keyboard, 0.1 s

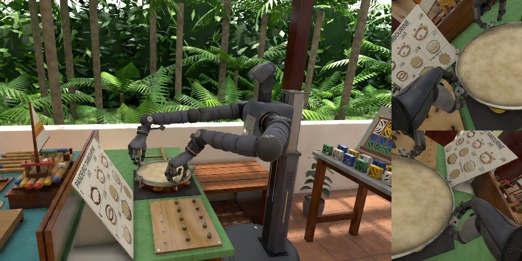R -267 510 1243, 0 100 0, -31 0 -95, 33, tips 15 23 124, 24 71 125, 6 71 125, -10 40 66, -22 39 60. L -63 511 1061, 0 100 1, 98 0 22, 33, tips 15 -23 124, 24 -71 125, 6 -71 125, -10 -41 66, -22 -39 59. Base. Camera 581, 1 26 97, 100 -4 0

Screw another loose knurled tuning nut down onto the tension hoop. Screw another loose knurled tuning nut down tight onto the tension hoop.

L> w1 q10
